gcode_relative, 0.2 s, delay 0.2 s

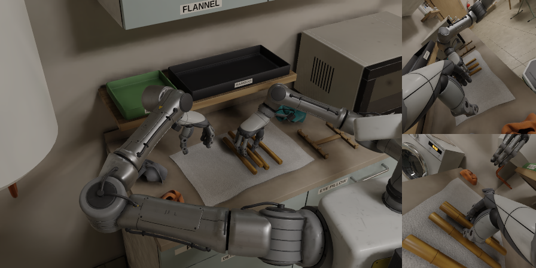R 670 95 36, -2 8 -100, -31 95 9, 17, tips 16 36 133, 24 70 135, 6 69 135, -12 69 131. L 562 312 183, 0 0 -100, -32 95 0, 60, tips 12 -13 134, 25 -89 135, 6 -89 135, -11 -89 131. Base. Camera -419 521 996, 78 -18 -61, -23 -97 -1

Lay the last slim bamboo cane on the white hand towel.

T1 G91 G1 X0.5 Y0.0 Z0.8 A0.0 B0.0 C0.0 S16.2
T1 M100 (index) -0.1 1.9 -0.1
T1 M100 (middle) 0.2 1.6 -0.4
T1 M100 (ring) 0.0 -1.3 0.0
T2 G91 G1 X-0.3 Y0.1 Z0.2 A0.0 B0.0 C0.0 S59.8
